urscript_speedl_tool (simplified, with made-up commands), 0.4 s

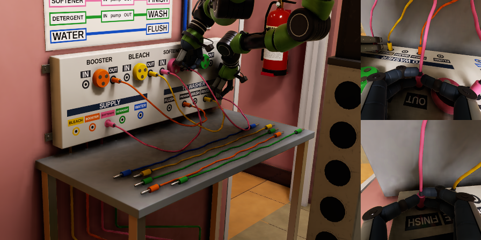R 167 460 1840, -27 96 7, -58 -11 -81, 4, tips 0 -10 126, 12 11 130, -12 12 131. L 35 325 1691, -12 96 25, -67 11 -73, 4, tips 0 8 126, 12 -11 131, -12 -14 132. Base. Camera 530, 1 29 96, 100 -4 0

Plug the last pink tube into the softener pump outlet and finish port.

right: speedl(in_tool([-0.001, -0.003, -0.003, 0.00, 0.00, 0.00]), a=5)
right: rq_move(203)
right: set_thumb([0.000, -0.065, 0.031])
right: set_index([0.000, 0.057, 0.021])
right: set_middle([0.000, 0.055, 0.019])
left: speedl(in_tool([-0.002, 0.000, -0.008, 0.09, -0.09, -0.02]), a=5)
left: rq_move(208)
left: set_thumb([0.000, 0.063, 0.032])
left: set_index([0.000, -0.048, 0.023])
left: set_middle([0.000, -0.053, 0.022])
set_base([-0.001, 0.000, -0.001])
